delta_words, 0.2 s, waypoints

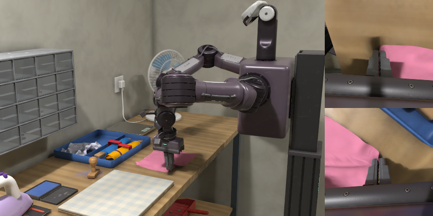R -9 564 1589, -3 100 -7, -24 6 97, 2. L 24 564 1343, 7 99 12, -87 0 48, 2. Base. Camera 1405, 0 24 97, 100 1 0

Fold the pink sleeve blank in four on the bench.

R left 7 near 2 ccw 3 close 2 L right 9 down 1 away 1 ccw 3 open 1 B501500500
